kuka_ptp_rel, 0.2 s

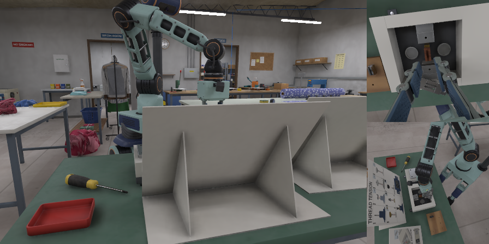R joints 59 41 70 110 -45 63 51, 474 -52 124, -1 0 -100, -36 -93 0, 28. Torso joints 359. Base. Camera 960 -654 318, -71 68 -20, 69 72 0

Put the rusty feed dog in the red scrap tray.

PTP_REL {A1 -1.18, A2 -0.27, A3 -2.01, A4 -1.61, A5 1.19, A6 -0.38, A7 4.61}
